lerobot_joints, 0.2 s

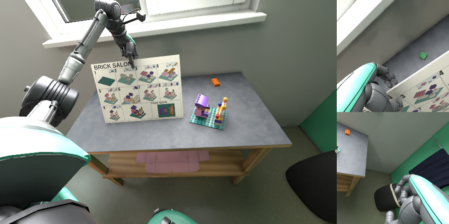R joints 63 113 -17 138 103 -72 40, 380 -298 356, 1 0 -100, 100 0 1, 28, tips 16 17 107, 16 76 108, 7 43 74, -10 40 66, -22 40 59. L joints 71 60 -27 75 51 -98 27, 566 516 245, -23 -12 -97, -82 -51 26, 34, tips 15 -19 124, 24 -68 125, 6 -69 125, -10 -40 61, -22 -40 57. Torso joints 172. Base. Head 32 36. Camera 168 46 514, 54 43 -72, 52 -85 -12
{"right_j1.pos": 62.6, "right_j2.pos": 112.8, "right_j3.pos": -16.9, "right_j4.pos": 138.3, "right_j5.pos": 102.9, "right_j6.pos": -71.6, "right_j7.pos": 40.5, "right_grip.pos": 29, "right_thumb_x.pos": 16.0, "right_thumb_y.pos": 17.2, "right_thumb_z.pos": 106.7, "right_index_x.pos": 16.3, "right_index_y.pos": 76.1, "right_index_z.pos": 107.7, "right_middle_x.pos": 6.6, "right_middle_y.pos": 43.4, "right_middle_z.pos": 74.2, "right_ring_x.pos": -9.7, "right_ring_y.pos": 40.1, "right_ring_z.pos": 66.1, "right_little_x.pos": -21.7, "right_little_y.pos": 39.6, "right_little_z.pos": 59.2, "left_j1.pos": 71.0, "left_j2.pos": 60.2, "left_j3.pos": -27.4, "left_j4.pos": 74.5, "left_j5.pos": 51.2, "left_j6.pos": -98.5, "left_j7.pos": 27.0, "left_grip.pos": 36, "left_thumb_x.pos": 14.9, "left_thumb_y.pos": -19.2, "left_thumb_z.pos": 123.9, "left_index_x.pos": 23.6, "left_index_y.pos": -68.3, "left_index_z.pos": 124.9, "left_middle_x.pos": 5.8, "left_middle_y.pos": -68.5, "left_middle_z.pos": 124.9, "left_ring_x.pos": -10.1, "left_ring_y.pos": -40.4, "left_ring_z.pos": 61.2, "left_little_x.pos": -21.5, "left_little_y.pos": -39.5, "left_little_z.pos": 56.8, "t1.pos": 171.7, "forward.pos": 0.0, "left.pos": 0.0, "turn_left.pos": 0.0, "pan.pos": 32.0, "tilt.pos": 36.0}

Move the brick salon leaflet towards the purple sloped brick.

{"right_j1.pos": 62.6, "right_j2.pos": 112.7, "right_j3.pos": -16.9, "right_j4.pos": 138.3, "right_j5.pos": 102.9, "right_j6.pos": -71.6, "right_j7.pos": 40.5, "right_grip.pos": 29, "right_thumb_x.pos": 15.3, "right_thumb_y.pos": 16.7, "right_thumb_z.pos": 106.7, "right_index_x.pos": 16.3, "right_index_y.pos": 75.7, "right_index_z.pos": 107.7, "right_middle_x.pos": 6.6, "right_middle_y.pos": 43.1, "right_middle_z.pos": 73.6, "right_ring_x.pos": -9.7, "right_ring_y.pos": 40.1, "right_ring_z.pos": 65.9, "right_little_x.pos": -21.5, "right_little_y.pos": 39.6, "right_little_z.pos": 59.2, "left_j1.pos": 71.4, "left_j2.pos": 60.1, "left_j3.pos": -27.5, "left_j4.pos": 74.3, "left_j5.pos": 51.1, "left_j6.pos": -98.6, "left_j7.pos": 26.9, "left_grip.pos": 37, "left_thumb_x.pos": 14.9, "left_thumb_y.pos": -20.2, "left_thumb_z.pos": 123.9, "left_index_x.pos": 23.6, "left_index_y.pos": -73.3, "left_index_z.pos": 124.9, "left_middle_x.pos": 6.8, "left_middle_y.pos": -73.5, "left_middle_z.pos": 124.9, "left_ring_x.pos": -9.3, "left_ring_y.pos": -39.0, "left_ring_z.pos": 64.4, "left_little_x.pos": -21.5, "left_little_y.pos": -39.5, "left_little_z.pos": 58.8, "t1.pos": 171.7, "forward.pos": -0.1, "left.pos": -0.1, "turn_left.pos": 0.0, "pan.pos": 31.9, "tilt.pos": 36.0}
